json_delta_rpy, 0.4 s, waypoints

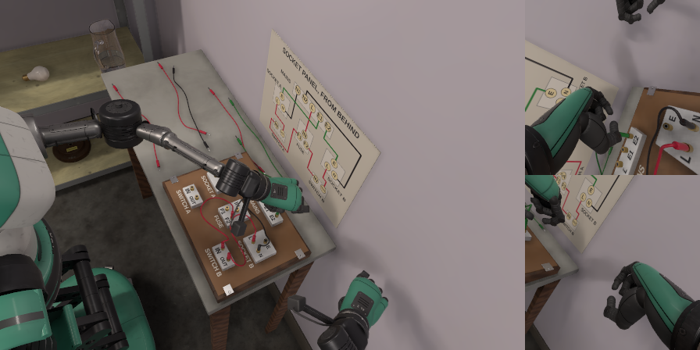R 672 -379 116, 29 14 -95, 86 40 32, 5, tips 18 32 106, 18 61 107, 6 44 74, -10 40 66, -22 40 60. L 662 -131 98, 32 12 -94, -79 58 -19, 5, tips 18 -32 106, 18 -62 108, 7 -43 74, -10 -40 66, -21 -39 60. Base. Camera 313 -462 900, 35 46 -82, 87 -48 10

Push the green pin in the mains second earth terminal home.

{"right": {"position": {"x": 0.1, "y": 0.2, "z": -0.1}, "thumb": {"thumb_x": -0.3, "thumb_y": -0.8, "thumb_z": -0.6}, "index": {"index_x": -0.3, "index_y": -0.7, "index_z": 0.1}, "middle": {"middle_x": -0.6, "middle_y": 0.0, "middle_z": -0.2}, "ring": {"ring_x": 0.0, "ring_y": 0.0, "ring_z": 0.1}, "little": {"little_x": 0.2, "little_y": 0.0, "little_z": 0.1}}, "left": {"position": {"x": 18.6, "y": -2.0, "z": -5.3}, "rotation": {"roll": -11.6, "pitch": 6.0, "yaw": -2.9}, "thumb": {"thumb_x": 0.0, "thumb_y": -0.1, "thumb_z": 0.0}, "index": {"index_x": 0.4, "index_y": -0.3, "index_z": -0.1}, "middle": {"middle_x": -0.1, "middle_y": 0.2, "middle_z": -0.6}, "ring": {"ring_x": 0.0, "ring_y": 0.0, "ring_z": -0.3}, "little": {"little_x": 0.7, "little_y": 0.0, "little_z": -0.7}}, "base": {"forward": -0.2, "left": -0.1, "turn_left": 0.0}}
